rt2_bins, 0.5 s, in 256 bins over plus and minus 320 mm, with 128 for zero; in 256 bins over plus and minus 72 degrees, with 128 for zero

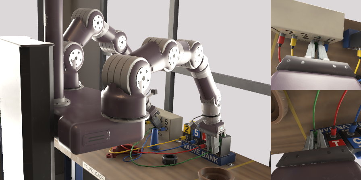R 596 -25 67, 18 1 -98, -2 100 0, 14. L 588 318 71, 63 2 -78, 3 -100 0, 14. Base. Camera -495 -1008 631, 57 79 -23, 82 -58 3

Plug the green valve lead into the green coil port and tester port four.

0 127 128 128 128 128 128 188 127 128 128 129 128 128 188 128 128 128
